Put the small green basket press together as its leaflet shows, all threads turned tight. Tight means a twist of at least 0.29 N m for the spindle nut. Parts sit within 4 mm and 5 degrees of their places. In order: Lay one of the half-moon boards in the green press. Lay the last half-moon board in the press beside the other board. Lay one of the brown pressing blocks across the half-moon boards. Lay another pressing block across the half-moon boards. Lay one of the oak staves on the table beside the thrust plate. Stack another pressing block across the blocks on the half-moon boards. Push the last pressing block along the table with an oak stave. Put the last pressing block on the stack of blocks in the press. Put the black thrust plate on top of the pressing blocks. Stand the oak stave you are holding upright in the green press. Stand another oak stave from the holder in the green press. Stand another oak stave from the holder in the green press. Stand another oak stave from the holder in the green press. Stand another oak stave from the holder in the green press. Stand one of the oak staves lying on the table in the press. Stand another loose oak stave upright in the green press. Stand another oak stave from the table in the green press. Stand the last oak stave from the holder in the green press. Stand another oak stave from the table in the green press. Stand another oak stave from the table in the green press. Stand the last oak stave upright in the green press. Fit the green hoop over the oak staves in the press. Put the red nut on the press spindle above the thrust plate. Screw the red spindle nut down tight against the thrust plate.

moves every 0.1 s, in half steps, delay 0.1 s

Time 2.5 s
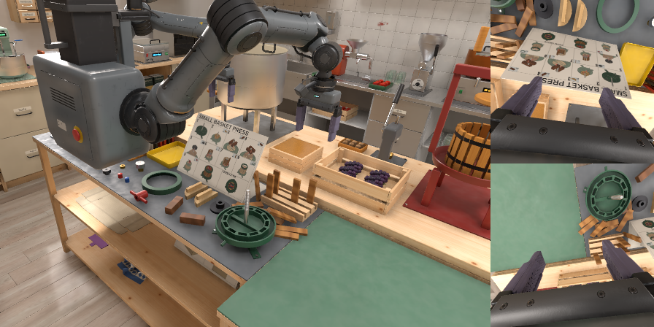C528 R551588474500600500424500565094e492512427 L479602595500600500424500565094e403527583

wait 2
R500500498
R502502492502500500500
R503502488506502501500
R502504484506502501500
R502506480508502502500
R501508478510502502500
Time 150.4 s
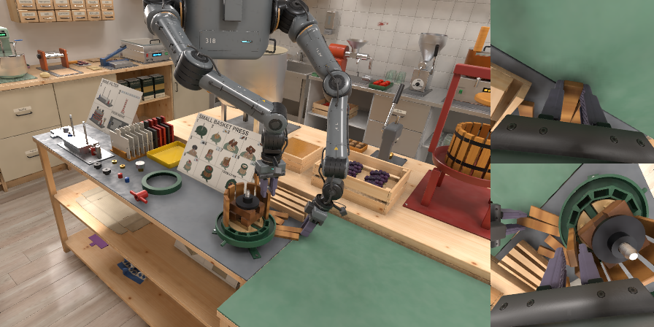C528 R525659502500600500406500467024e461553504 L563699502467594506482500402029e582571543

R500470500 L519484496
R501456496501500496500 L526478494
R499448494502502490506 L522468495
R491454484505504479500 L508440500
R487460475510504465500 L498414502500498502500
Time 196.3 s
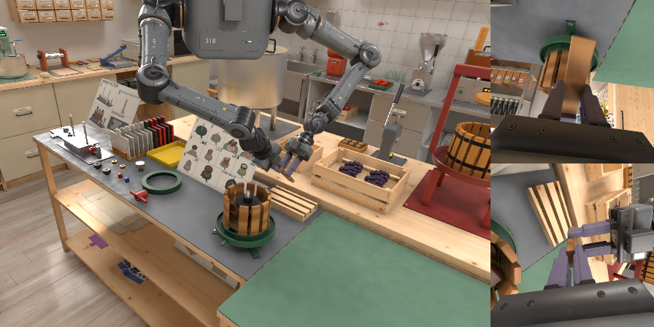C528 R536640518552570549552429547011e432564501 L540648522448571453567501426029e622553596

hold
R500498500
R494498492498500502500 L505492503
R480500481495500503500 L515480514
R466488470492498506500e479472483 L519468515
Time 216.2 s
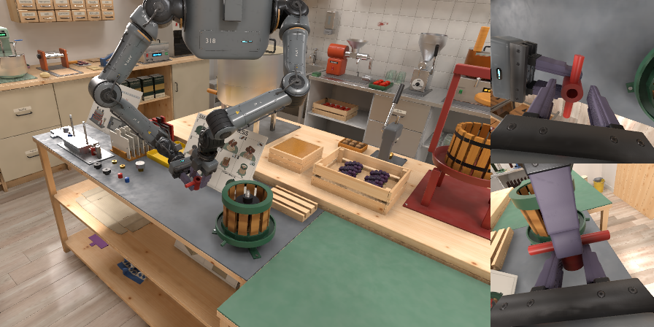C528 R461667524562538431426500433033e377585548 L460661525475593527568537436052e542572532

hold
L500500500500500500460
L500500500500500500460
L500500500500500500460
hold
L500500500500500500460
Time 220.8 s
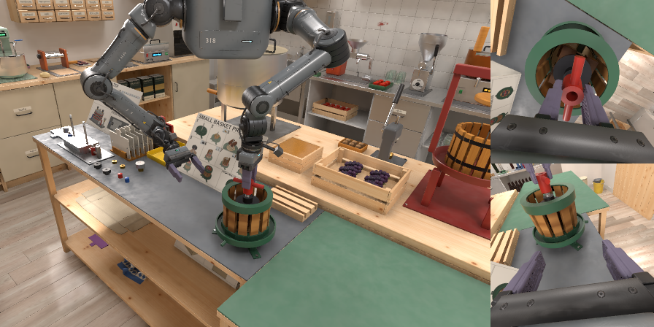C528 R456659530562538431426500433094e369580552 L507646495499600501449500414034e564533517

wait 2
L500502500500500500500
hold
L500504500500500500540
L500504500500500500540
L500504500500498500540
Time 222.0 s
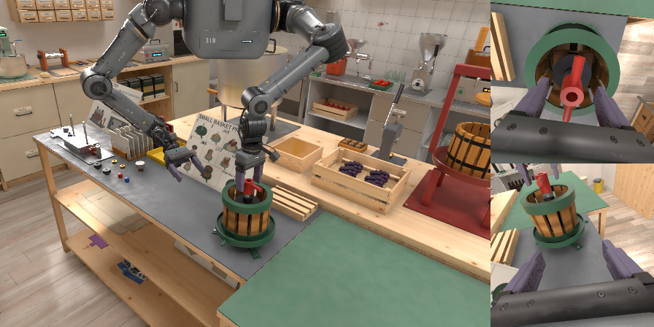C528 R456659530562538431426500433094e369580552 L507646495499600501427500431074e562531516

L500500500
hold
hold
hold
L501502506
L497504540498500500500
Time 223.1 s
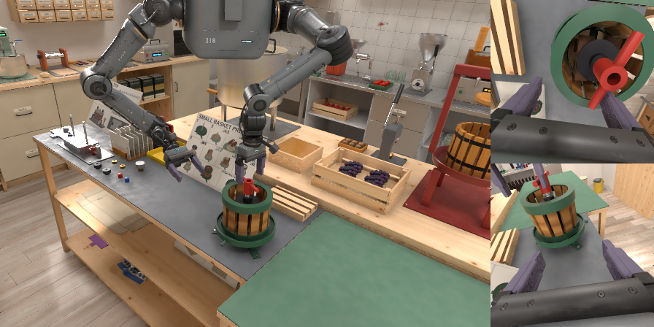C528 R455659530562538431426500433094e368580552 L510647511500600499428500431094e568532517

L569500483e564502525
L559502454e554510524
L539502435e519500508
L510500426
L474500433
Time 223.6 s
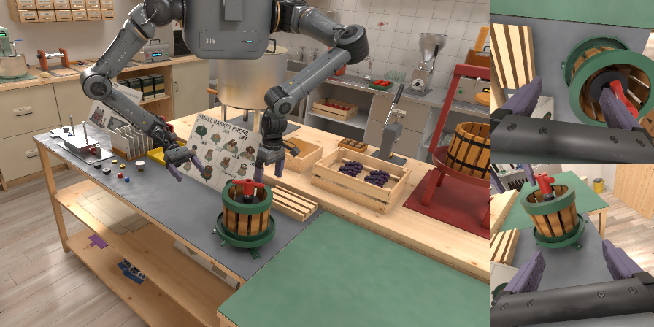C528 R456659530562538431426500433094e368580552 L526648505500600500427500431094e581531522

L449500452
L431500480
L426500510
L437500541
L455502562e480504496
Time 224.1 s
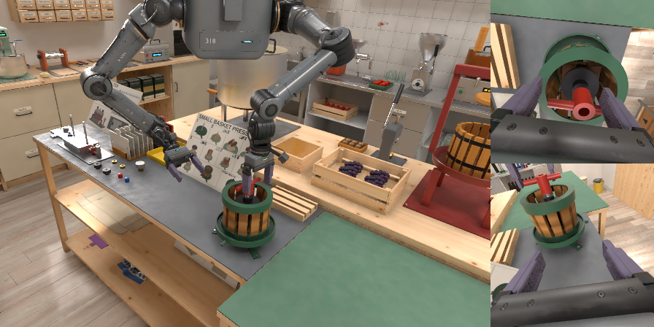C528 R456659530562538431426500433094e368580552 L513648496500600500428500431094e567534518

L486502571e506500501
L515500569e531502509
L546502551
L565502529
L575502496
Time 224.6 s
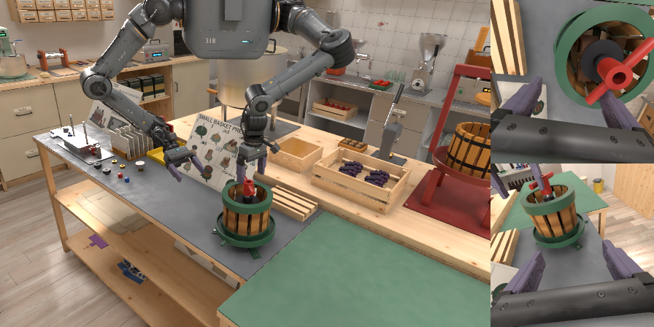C528 R455658530562538431426500433094e368580552 L511648512500600499428499431094e571535519

L569502466
L548500439
L524500428
L489500430e467496484
L460500442e446500478
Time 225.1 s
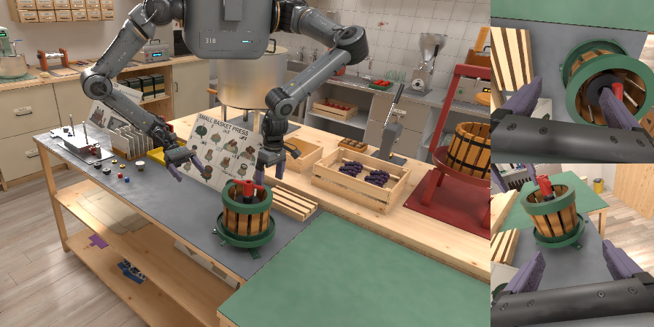C528 R456659530562538431426500433094e368580552 L526648503500600500427500431094e580532522

L438500468
L427500496
L432502530
L447500556
L474500570
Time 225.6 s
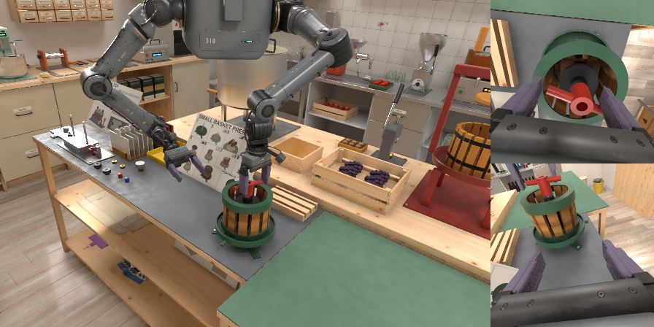C528 R456659530562538431426500433094e368580552 L511649497500600500428500431094e566535518

L502502572
L536502559e539496511
L557502539e552486514
L572502508
L572502479
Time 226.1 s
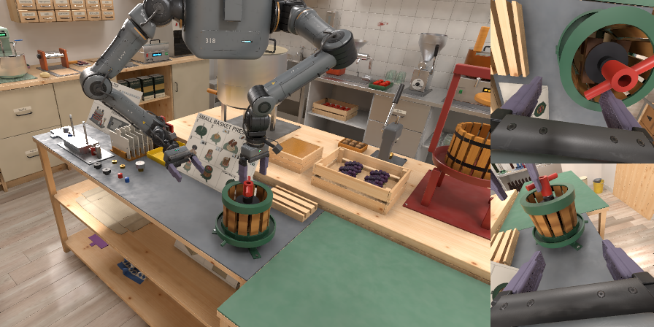C528 R456659530562538431426500433094e368580552 L515649514500600500428500431094e576534521

L558500450
L536500430
L502500427
L472500434
L446500457
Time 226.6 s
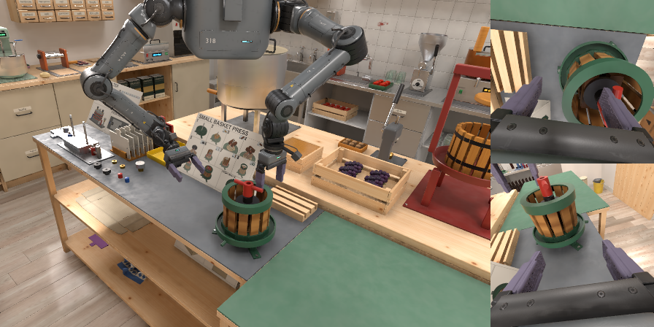C528 R456659530562538431426500433094e368580552 L525649501500600500427500431094e578533522

L432500483e439506480
L429500517
L437500543
L461500565
L490502574
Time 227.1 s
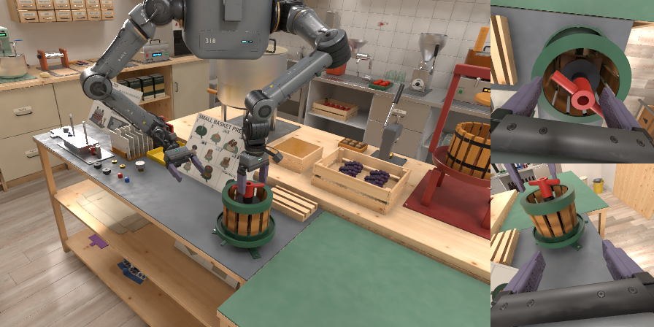C528 R456659530562538431426500433094e368580552 L508649501500600500428500431094e565536517

L522502566
L548502552
L569502522
L576502492e556478517
L564500461
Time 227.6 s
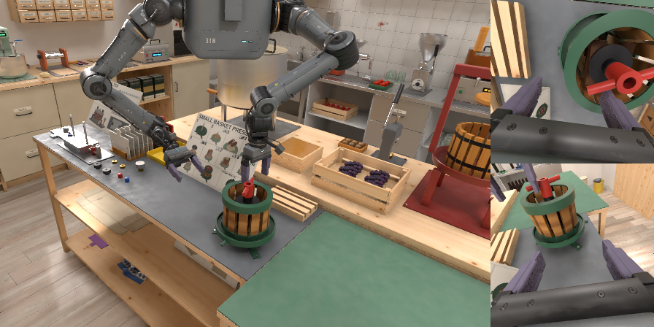C528 R455659530562538431426500433094e368580552 L516650514500600499428499431094e575536521

L546500439
L516500428
L487500429
L456500447
L438500468
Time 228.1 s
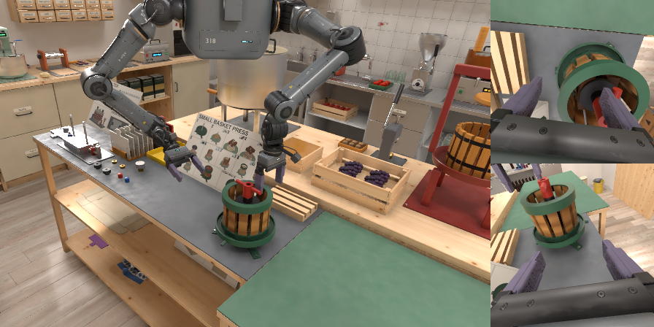C528 R456659530562538431426500433094e368580552 L524650499500600500427500431093e577533521

L443500489
L458500503
L478500505
hold
hold
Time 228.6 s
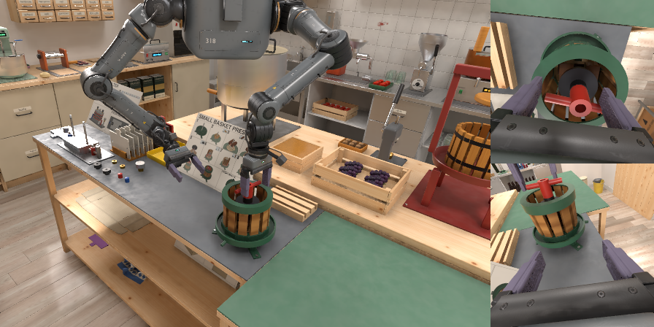C528 R456659530562538431426500433094e368580552 L513650495501600500428500431094e567535518

hold
L490502508
L485502513
L480500516
L478500518e492498498
Le492498498
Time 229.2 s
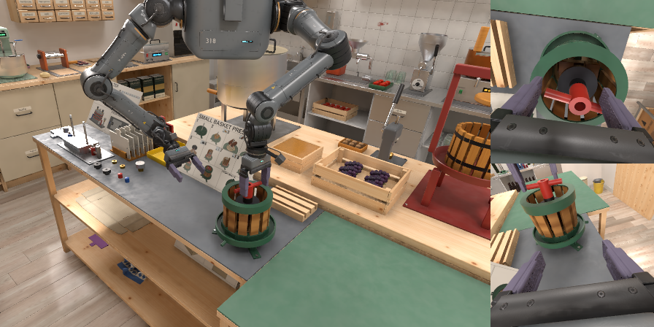C528 R456659530562538431426500433094e368580552 L512650495502600499429500430094e565536518

hold
L482502515
hold
L483502513
L495498505
L505488497
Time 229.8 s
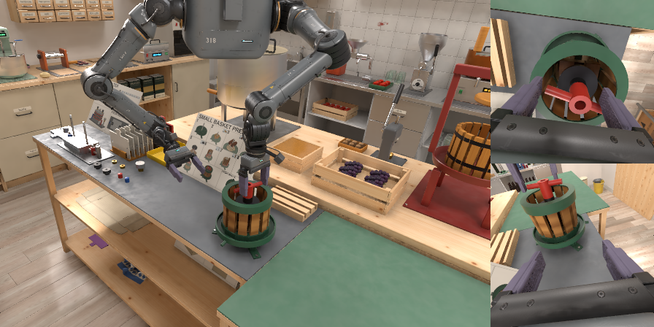C528 R456659530562538431426500433094e369580552 L512650496502600499430500429093e565535517

L510454494
L512424494
L509418496e523440499
L506424499
L506426499
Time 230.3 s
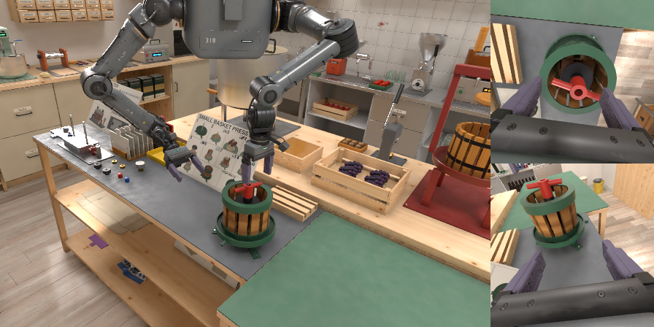C528 R456659530562538431426500433094e368580552 L514636495500600499428500431094e571525518

L507432497
L504460499
L500488500
hold
hold
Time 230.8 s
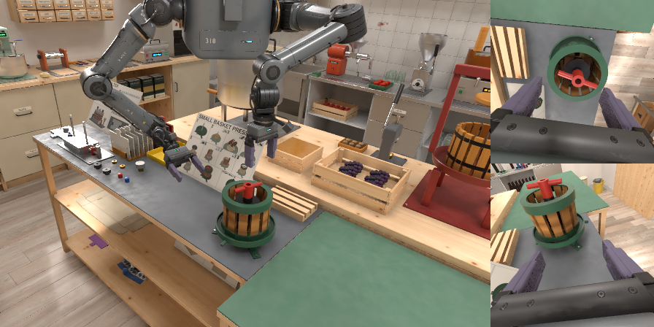C528 R456659530562538431426500433094e368580552 L515622494500600500428500431094e574517519

hold
hold
hold
hold
hold
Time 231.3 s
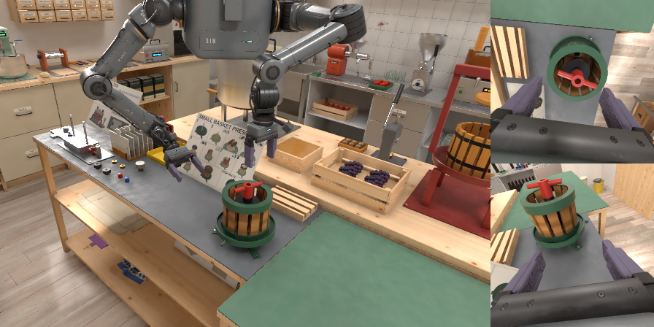C528 R456659530562538431426500433094e368580552 L515622494500600500428500431094e574517519

hold
hold
hold
hold
hold
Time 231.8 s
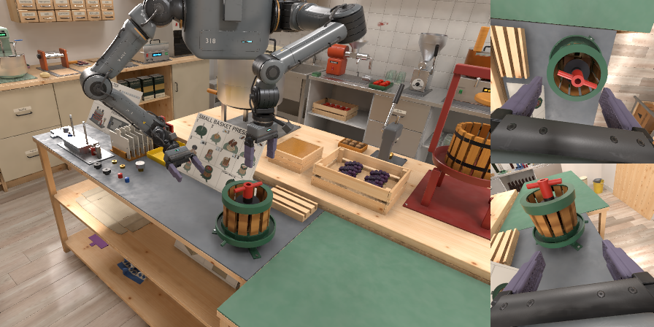C528 R456659530562538431426500433094e368580552 L515622494500600500428500431094e574517519

done
